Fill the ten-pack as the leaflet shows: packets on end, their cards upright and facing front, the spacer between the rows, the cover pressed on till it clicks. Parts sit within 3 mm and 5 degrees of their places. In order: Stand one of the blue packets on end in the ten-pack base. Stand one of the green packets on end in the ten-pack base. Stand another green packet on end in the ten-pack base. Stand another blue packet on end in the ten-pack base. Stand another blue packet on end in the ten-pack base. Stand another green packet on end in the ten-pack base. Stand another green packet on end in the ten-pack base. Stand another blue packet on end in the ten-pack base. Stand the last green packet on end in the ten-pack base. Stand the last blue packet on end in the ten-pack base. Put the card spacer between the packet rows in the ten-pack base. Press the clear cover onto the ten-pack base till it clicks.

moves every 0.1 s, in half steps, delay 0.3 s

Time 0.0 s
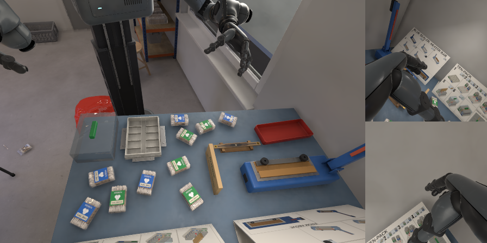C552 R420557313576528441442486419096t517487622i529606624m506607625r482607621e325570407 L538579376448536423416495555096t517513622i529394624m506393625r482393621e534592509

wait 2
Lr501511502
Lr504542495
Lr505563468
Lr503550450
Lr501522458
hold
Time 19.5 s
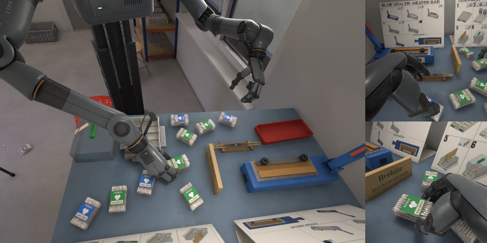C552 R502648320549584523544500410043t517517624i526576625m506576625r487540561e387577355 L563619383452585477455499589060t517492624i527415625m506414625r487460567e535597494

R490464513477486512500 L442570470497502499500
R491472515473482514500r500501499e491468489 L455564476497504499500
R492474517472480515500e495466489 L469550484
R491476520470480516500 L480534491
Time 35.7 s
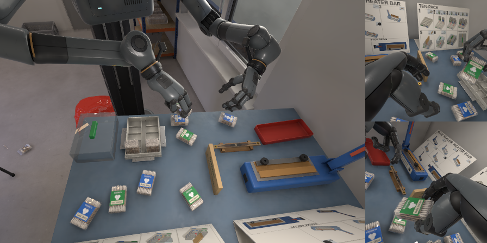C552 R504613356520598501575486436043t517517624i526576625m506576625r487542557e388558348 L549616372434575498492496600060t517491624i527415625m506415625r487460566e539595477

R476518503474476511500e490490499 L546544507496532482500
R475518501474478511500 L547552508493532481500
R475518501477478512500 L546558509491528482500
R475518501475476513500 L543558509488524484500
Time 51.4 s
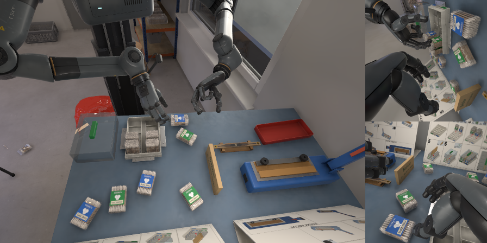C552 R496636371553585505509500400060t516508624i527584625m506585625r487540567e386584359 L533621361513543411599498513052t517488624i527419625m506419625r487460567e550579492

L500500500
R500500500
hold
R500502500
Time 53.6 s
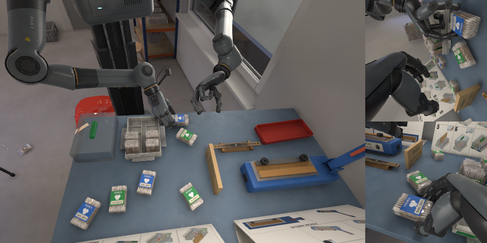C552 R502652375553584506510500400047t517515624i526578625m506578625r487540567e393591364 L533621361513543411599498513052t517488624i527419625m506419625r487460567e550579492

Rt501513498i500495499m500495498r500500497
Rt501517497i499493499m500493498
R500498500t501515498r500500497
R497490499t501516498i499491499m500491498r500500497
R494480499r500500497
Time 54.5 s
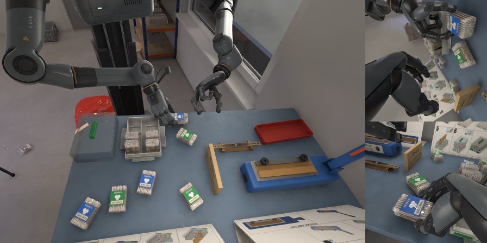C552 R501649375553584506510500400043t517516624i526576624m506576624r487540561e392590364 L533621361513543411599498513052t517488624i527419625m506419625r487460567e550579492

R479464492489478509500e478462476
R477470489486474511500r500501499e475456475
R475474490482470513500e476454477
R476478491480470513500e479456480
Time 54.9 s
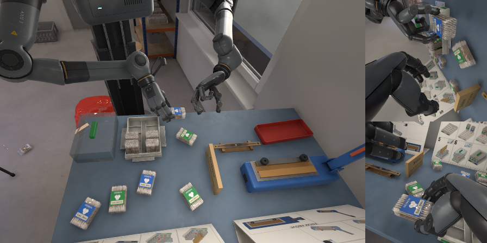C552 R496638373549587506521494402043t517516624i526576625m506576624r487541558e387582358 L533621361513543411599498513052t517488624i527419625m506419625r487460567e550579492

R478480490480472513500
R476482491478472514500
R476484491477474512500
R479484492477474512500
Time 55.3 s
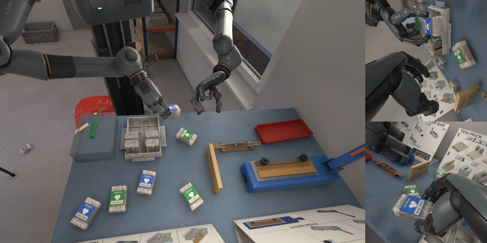C552 R491633371539592502543483412043t517516624i526576625m506576624r487542557e382573354 L533621361513543411599498513052t517488624i527419625m506419625r487460567e550579492

R477488493475476513500
R477490493475476513500
R477492493475476513500e491468494
R479492492473478514500
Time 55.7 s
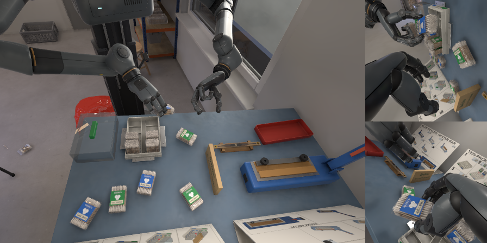C552 R485630369531595491562473426043t517516624i526576625m506576624r487542557e378566352 L533621361513543411599498513052t517488624i527419625m506419625r487460567e550579492

R480494494473478514500
R478494495474480516500
R479494496473480517500
R479494496472480515500
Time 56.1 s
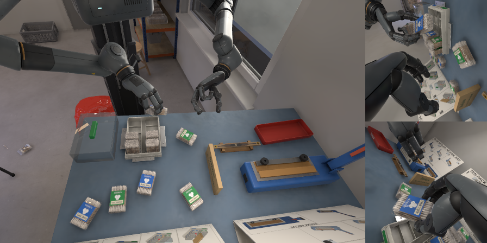C552 R480629367524594476577467445043t517516624i526576625m506576624r487542557e376560351 L533621361513543411599498513052t517488624i527419625m506419625r487460567e550579492

R481496495472480515500e500480496
R480498494473482517500e500480496
R480500494471482518500e501486497
R479502496471482518500e506490499
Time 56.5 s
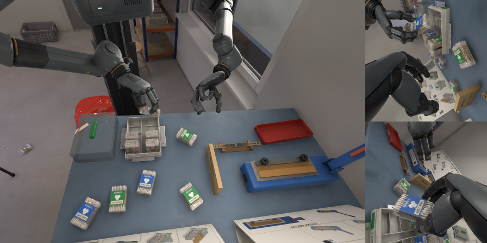C552 R475627366518590459588467465043t517516624i526576625m506576624r487542557e375556350 L533621361513543411599498513052t517488624i527419625m506419625r487460567e550579492

R481504495473484517500
R481504495473484517500
R481506495471482518500
R481506495471482518500
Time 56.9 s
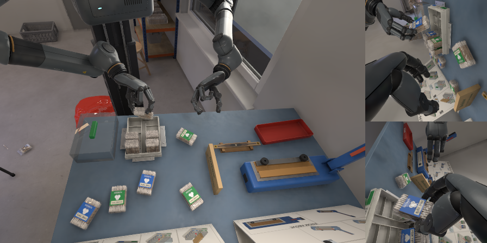C552 R471627364514582444594472482043t517516624i526576625m506576624r487542557e375553350 L533621361513543411599498513052t517488624i527419625m506419625r487460567e550579492

R481508495471484518500
R481510495471484518500e510496496
R481508495475486517500
R483506496479488515500e496500500
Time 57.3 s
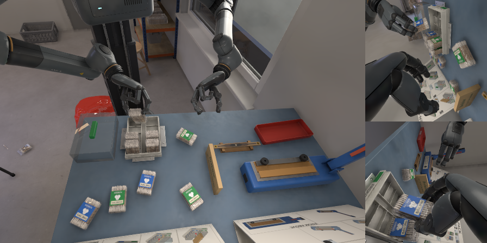C552 R467628362512569429599483500043t517516624i526576625m506576624r487542557e375552349 L533621361513543411599498513052t517488624i527419625m506419625r487460567e550579492

R486506497483490510500e487510506
R492504498488494507500e486510504
hold
hold
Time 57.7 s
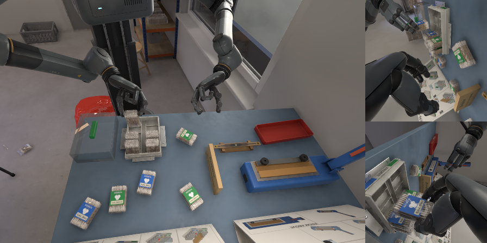C552 R463630361513557419599496513043t517516624i526576625m506576624r487542557e376552349 L533621361513543411599498513052t517488624i527419625m506419625r487460567e550579492

R500500500500500500500
hold
R501500497
R508506486501500502500
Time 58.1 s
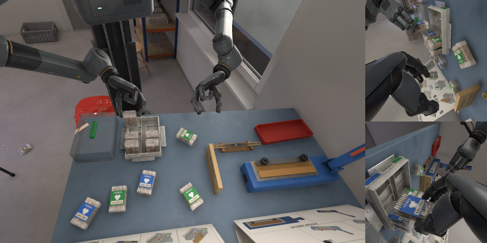C552 R462630361513554417599499514043t517516624i526576625m506576624r487542557e374553350 L533621361513543411599498513052t517488624i527419625m506419625r487460567e550579492

R512514474
R511514472501500502500
R508514474
R503516486
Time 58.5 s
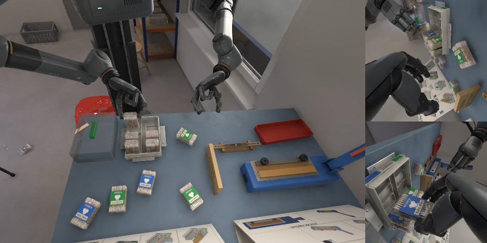C552 R463631359513554417599499515043t517516624i526576625m506576624r487542557e375553350 L533621361513543411599498513052t517488624i527419625m506419625r487460567e550579492

R501522497
R497522499
R496520498
R496520498e509506499
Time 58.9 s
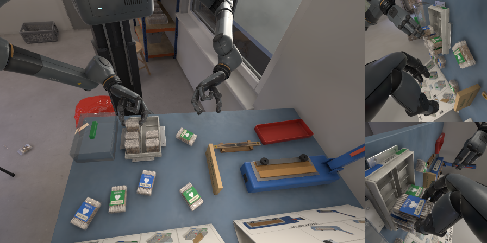C552 R465635354512555417599500514043t517516624i526576625m506576624r487542557e375554350 L533621361513543411599498513052t517488624i527419625m506419625r487460567e550579492

R499518498
R502514499
R501512502
R501506502
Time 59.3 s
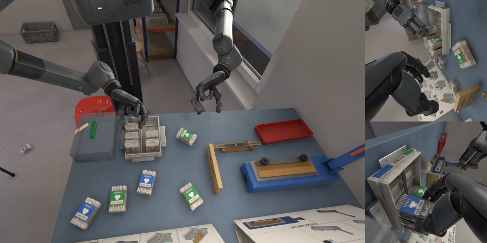C552 R464639354512555417599500514043t517516624i526576625m506576624r487542557e377556350 L533621361513543411599498513052t517488624i527419625m506419625r487460567e550579492

R500502500
hold
hold
Rt501509499i500496499m500496499
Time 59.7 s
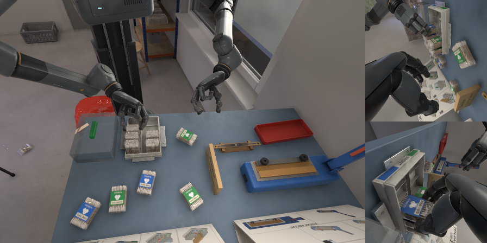C552 R464641354512555417599500514043t516516624i526576625m506576624r487542557e378558350 L533621361513543411599498513052t517488624i527419625m506419625r487460567e550579492

Rt501500500i500499500m500499500
Rt500499500i500501500m500501500
Rt500499500i500502500m500502500
Rt500499500i500502500m500502500
Rt500498500i500503500m500503500
Rt500497500
Rt500498500i500502500m500502500r500499503
R498496501t501500500r500499505 L508500502
R499492503t500501500r500499505 L522500505
R500482507t500501500r500499505 L540500508
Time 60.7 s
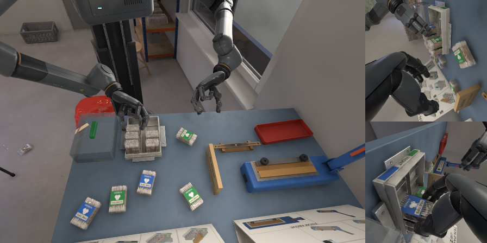C552 R464642354512555417599500514051t516512624i527580625m506580624r487542557e378558350 L533621361513543411599498513052t517488624i527419625m506419625r487460567e550579492

R499468510r500499504 L560500510
R502460511502502499500t500496500i500504500m500505500r500500503 L563500511
R505454511504504495500r500500502 L548500510
R510458508508508490500e494482499 L529500506e502498499
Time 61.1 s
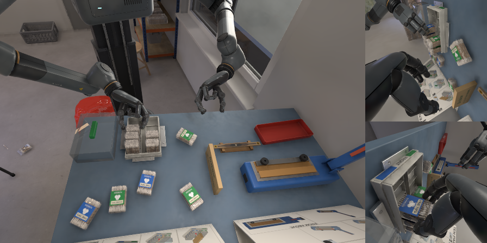C552 R464639355512555417599500514052t517512624i527580624m506581624r487540564e376556350 L540621363513543411599498513052t517488624i527419625m506419625r487460567e549580493

R514468503513512483500m500501500 L513500502500500500500e503496498
R520480502517516478500i500501500 Le502498499
R524486501519518477500
R527490502519520474500
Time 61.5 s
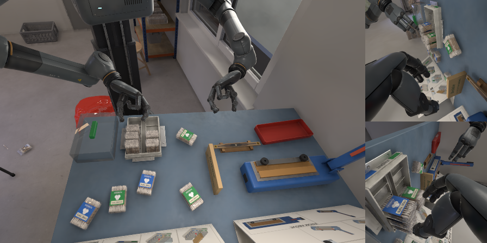C552 R466629357512558419599494510060t517509624i527584625m506585624r487540566e375553350 L549621364513543411599498513052t517488624i527419625m506419625r487460567e549580493

R524492501519520474500
R523494500520520476500
R523496500520520476500e513520502
R522496501519520474500e513520502
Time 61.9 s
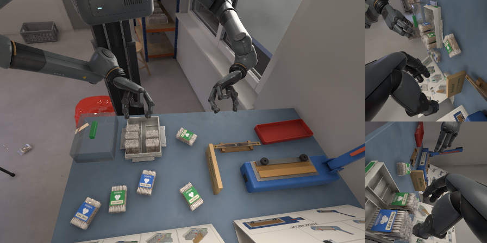C552 R470627357512566426597478495060t517508624i527585625m506585624r487540566e376556350 L549621364512543411599498513052t517488624i527419625m506419625r487460567e549580493

R523496500519520474500
R522498501520520476500
R522500501520522476500
R522502501520522476500
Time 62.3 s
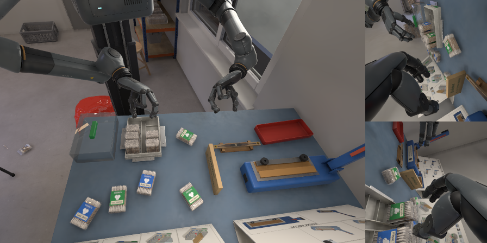C552 R476626358514575435589462476060t517508624i527585625m506585624r487540566e378561350 L549621364513543411599498513052t517488624i527419625m506419625r487460567e549580493

R522502501519520474500
R522504501519520474500e514528508
R520504502519522477500e517528508
R520504502519522477500e516530511
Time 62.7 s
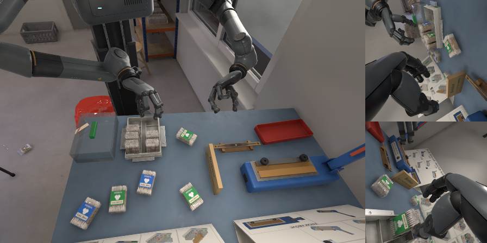C552 R481626358520582446573451453060t517508624i527585625m506585624r487540566e380569353 L549621364512543411599498513052t517488624i527419625m506419625r487460567e549580493

R519504500519522477500
R519506500520524476500
R520506502519524477500
R520504502519522477500
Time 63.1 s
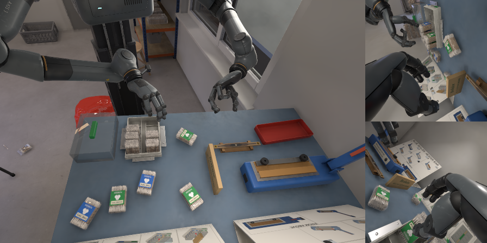C552 R486627358526585454557448436060t517508624i527585625m506585624r487540566e383574354 L549621364513543411599498513052t517488624i527419625m506419625r487460567e549580493

R520504502520522479500e518528515
R520508502520524479500e521528515
R519510500517526478500
R519510500517526478500
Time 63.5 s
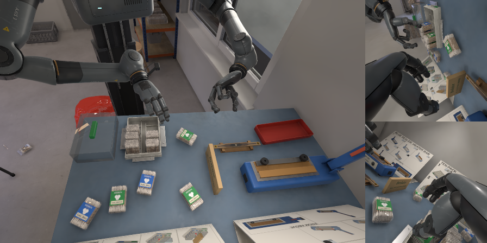C552 R490629359534586462534451420060t517508624i527585625m506585624r487540566e386582358 L549621364512543411599498513052t517488624i527419625m506419625r487460567e549580493

R520510502518524480500
R520510502518526480500
R518512503518526480500
R518514503518526480500e523526526
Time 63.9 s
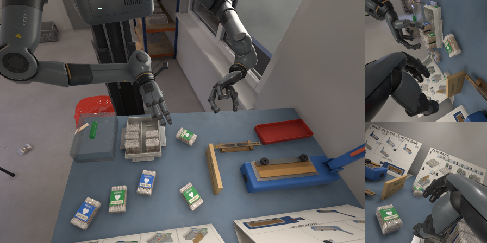C552 R495631359542585467510460409060t517508624i527585625m506585624r487540566e390589363 L549621364512543411599498513052t517488624i527419625m506419625r487460567e549580493

R520514502518528480500e527524525
R520516502516528481500
R518516503516528481500
R518514503516528483500
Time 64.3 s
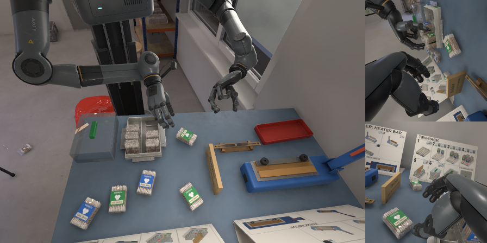C552 R500634359550582470483476405060t517508624i527585625m506585624r487540566e397597370 L549621364513543411599498513052t517488624i527419625m506419625r487460567e549580493

R518514503516526483500
R515512502512522485500e520522537
R510510501508514490500e512520535
R506504501504508495500e506514522
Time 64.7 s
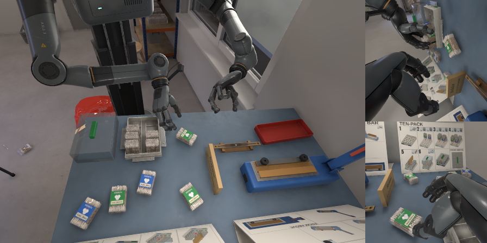C552 R504637360554579469463490408060t517508624i527585625m506585624r487540566e401601376 L549621364512543411599498513052t517488624i527419625m506419625r487460567e549580493

hold
hold
hold
hold
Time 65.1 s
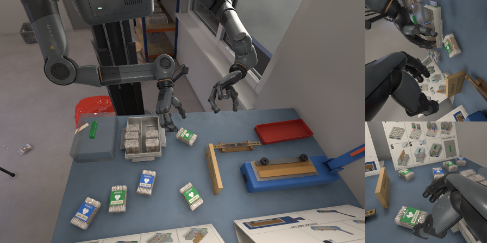C552 R507638360556576468451500413060t517508624i527585625m506585624r487540566e405606383 L549621364512543411599498513052t517488624i527419625m506419625r487460567e549580493

R502510499502500499500
R504522495
R507532493
R510540494499500498500
R510542494
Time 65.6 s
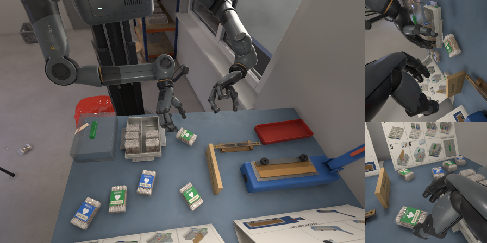C552 R507639360556576469451500413060t517508624i527585625m506585624r487540566e405606383 L549621364512543411599498513052t517488624i527419625m506419625r487460567e549580493

R510538494
R507526496
R503516498e505496497
R501508497
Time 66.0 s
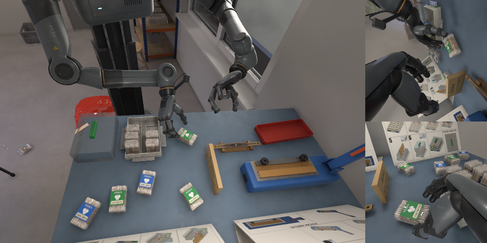C552 R509649358557576468451500413060t517508624i527585625m506585624r487540566e407607385 L549621364513543411599498513052t517488624i527419625m506419625r487460567e549580493

hold
hold
Rt500503500i500497500m500497500
Rt500505500i499495500m500495500
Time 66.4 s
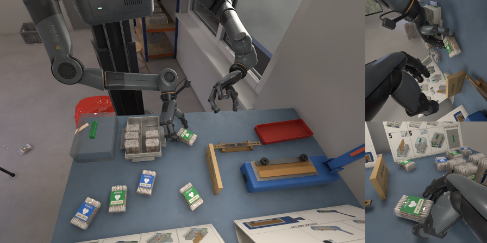C552 R510652357557576468451500413060t517508624i527585625m506585624r487540566e408606385 L549621364512543411599498513052t517488624i527419625m506419625r487460567e549580493

Ri499495500m500495500
Rt500504500i500495500m500495500
Rt500504500i500495500m500495500
Rt500504500i500495500m500495500
Rt500499500i500495500m500495500
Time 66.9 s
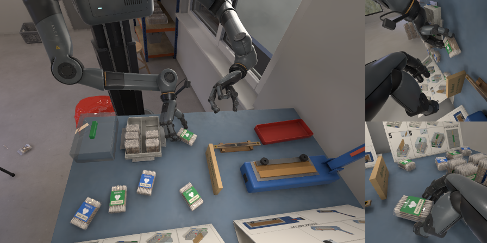C552 R510652357557576468451500413051t517513624i527580625m506580625r487540566e408606385 L549621364512543411599498513052t517488624i527419625m506419625r487460567e549580493

Rt500502500i500499500m500499500
Rt501510499i500498500m500498499r500500498
Rt501517497i500496499m500496498r500500497
R498498501t501517497i500493499m500494498r500500497
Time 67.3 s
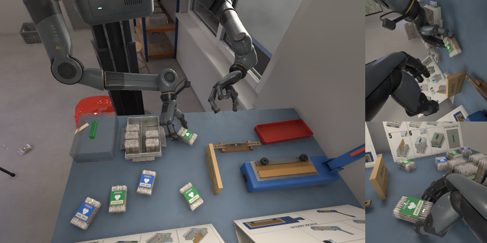C552 R510652357557576468451500413046t517513624i526575625m506575625r487540566e408606385 L549621364512543411599498513052t517488624i527419625m506419625r487460567e549580493

R497490502t501516498i499490499m500491498r500500497
R495480503r500500497
R490466506r500500497
R486454508499496503500r500500497
R485456507495492508500
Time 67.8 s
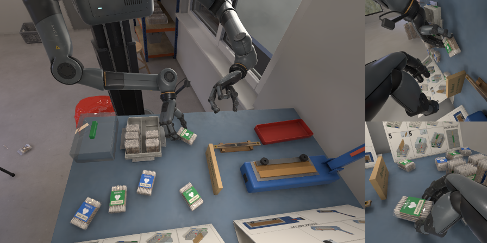C552 R510651358557576468451500413043t516517623i526576625m506576624r487540563e408606385 L549621364512543411599498513052t517488624i527419625m506419625r487460567e549580493

R486462504490486513500t502517497i499492498r500501498
R488470503485480518500e488484470
R487476501485476521500e486480466
R487480501484476524500r500501498e486480469
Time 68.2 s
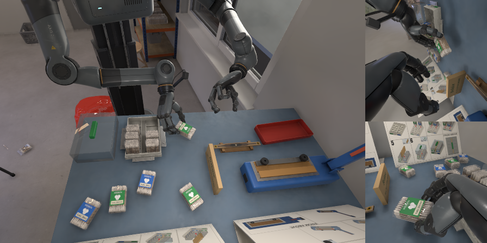C552 R507641359555577469455496411043t516516624i526575625m506575624r487540559e404605382 L549621364512543411599498513052t517488624i527419625m506419625r487460567e549580493

R487482501484474524500e487478471
R488482503484474524500e485478472
R488484503484474524500e488478472
R487484501483474522500e487476471
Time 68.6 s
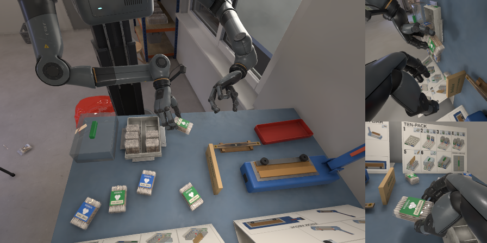C552 R504637360548582469471481406043t517516624i526575624m506575624r487541558e401602376 L549621364512543411599498513052t517488624i527419625m506419625r487460567e549580493

R487484501483476522500
R488486503484476524500
R488488503484474524500
R486490504486474523500
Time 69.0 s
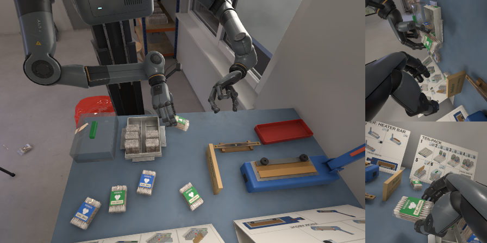C552 R500633360539586466498464407043t517516624i526575624m506575624r487542556e398596369 L549621364512543411599498513052t517488624i527419625m506419625r487460567e549580493

R485490502486474523500
R487492501484476524500e490468473
R488494503483476522500
R488494503485474521500
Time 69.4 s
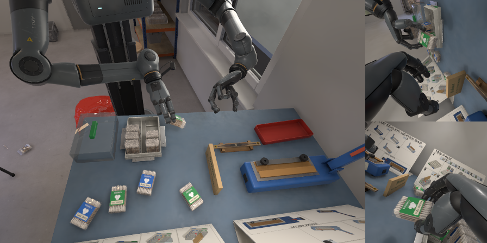C552 R498631361531588463520456413043t517516624i526575624m506575624r487542556e395591365 L549621364512543411599498513052t517488624i527419625m506419625r487460567e549580493

R488494503484474524500
R488492503484474524500
R486494504484474524500
R485494502484476524500e492464479
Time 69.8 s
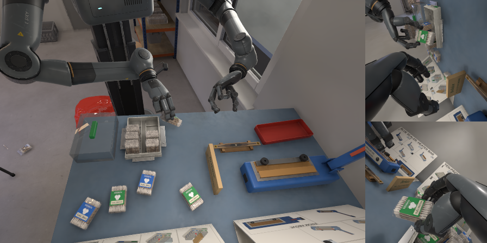C552 R494629361524587457544451425043t517516624i526575624m506575624r487542556e393585359 L549621364512543411599498513052t517488624i527419625m506419625r487460567e549580493

R485494502486476523500e493462481
R488496503486474523500e490466483
R486498504484474524500e492468486
R486498504483474522500e492468486
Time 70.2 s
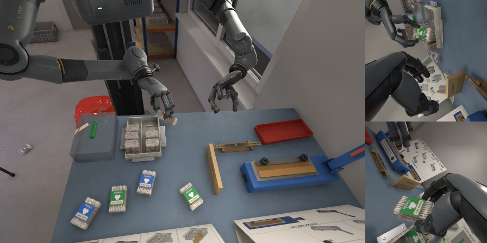C552 R491628362516585449569453444043t517516624i526575624m506575624r487542556e390576354 L549621364512543411599498513052t517488624i527419625m506419625r487460567e549580493

R486500504483474522500e493468488
R485502502484476524500
R485502502484476524500
R486504504484474524500
